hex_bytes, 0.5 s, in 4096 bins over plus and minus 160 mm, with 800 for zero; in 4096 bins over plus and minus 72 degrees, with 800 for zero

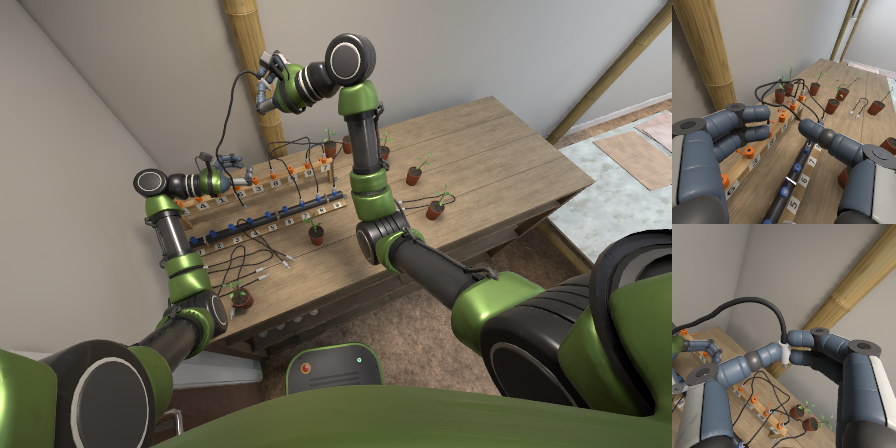R -165 325 555, -71 24 66, 47 -55 70, 4, tips 0 -11 127, 12 11 130, -12 11 131. L -261 561 534, 58 26 77, 80 -1 -60, 27, tips 0 23 129, 12 -22 130, -12 -21 131. Base. Camera 1707, 0 86 51, 100 0 0

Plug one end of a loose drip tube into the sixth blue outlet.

A06BB97E983478EA67FFF8007F680580081A8108008018058248D98887FD7C080BC78800800800800800800800800800800800800
